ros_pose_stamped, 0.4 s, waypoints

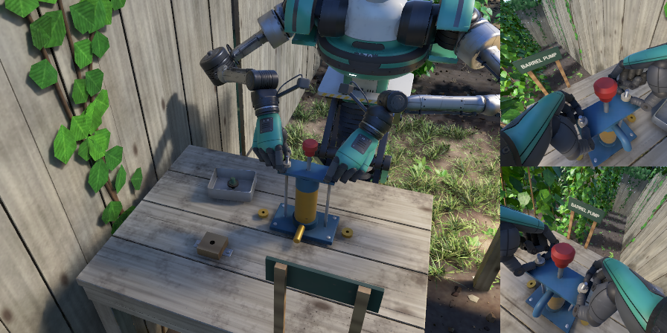R 499 -113 188, -3 34 -94, 99 15 2, 12, tips 18 28 106, 18 65 108, 6 44 67, -10 42 59, -22 40 54. L 498 -5 188, -5 -39 -92, -99 14 -1, 12, tips 18 -28 106, 18 -65 107, 6 -44 67, -10 -42 59, -21 -40 54. Base. Camera 1278 115 833, -72 -30 -62, -36 93 -3
right_pose: {position: {x: 0.4993, y: -0.1130, z: 0.1883}, orientation: {x: -0.641, y: -0.748, z: -0.121, w: 0.125}}
right_gripper: {position: 0.0116}
right_thumb: {thumb_x: 0.0183, thumb_y: 0.0279, thumb_z: 0.1062}
right_index: {index_x: 0.0178, index_y: 0.0651, index_z: 0.1081}
right_middle: {middle_x: 0.0062, middle_y: 0.0440, middle_z: 0.0668}
right_ring: {ring_x: -0.0101, ring_y: 0.0419, ring_z: 0.0594}
right_little: {little_x: -0.0218, little_y: 0.0400, little_z: 0.0539}
left_pose: {position: {x: 0.4975, y: -0.0049, z: 0.1880}, orientation: {x: 0.642, y: -0.739, z: 0.136, w: 0.150}}
left_gripper: {position: 0.0118}
left_thumb: {thumb_x: 0.0181, thumb_y: -0.0280, thumb_z: 0.1059}
left_index: {index_x: 0.0177, index_y: -0.0654, index_z: 0.1074}
left_middle: {middle_x: 0.0063, middle_y: -0.0442, middle_z: 0.0666}
left_ring: {ring_x: -0.0102, ring_y: -0.0420, ring_z: 0.0592}
left_little: {little_x: -0.0213, little_y: -0.0404, little_z: 0.0537}
base: {forward: 0.0000, left: 0.0000, turn_left: 0.000}

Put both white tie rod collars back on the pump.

right_pose: {position: {x: 0.4987, y: -0.1124, z: 0.1920}, orientation: {x: -0.641, y: -0.748, z: -0.121, w: 0.125}}
right_gripper: {position: 0.0175}
right_thumb: {thumb_x: 0.0173, thumb_y: 0.0229, thumb_z: 0.1062}
right_index: {index_x: 0.0172, index_y: 0.0681, index_z: 0.1080}
right_middle: {middle_x: 0.0063, middle_y: 0.0440, middle_z: 0.0669}
right_little: {little_x: -0.0215, little_y: 0.0400, little_z: 0.0540}
left_pose: {position: {x: 0.4978, y: -0.0049, z: 0.1918}, orientation: {x: 0.644, y: -0.739, z: 0.130, w: 0.149}}
left_gripper: {position: 0.0155}
left_thumb: {thumb_x: 0.0169, thumb_y: -0.0251, thumb_z: 0.1067}
left_index: {index_x: 0.0169, index_y: -0.0664, index_z: 0.1075}
left_middle: {middle_x: 0.0063, middle_y: -0.0442, middle_z: 0.0667}
left_ring: {ring_x: -0.0097, ring_y: -0.0423, ring_z: 0.0574}
left_little: {little_x: -0.0208, little_y: -0.0409, little_z: 0.0533}
base: {forward: -0.0005, left: 0.0007, turn_left: 0.000}
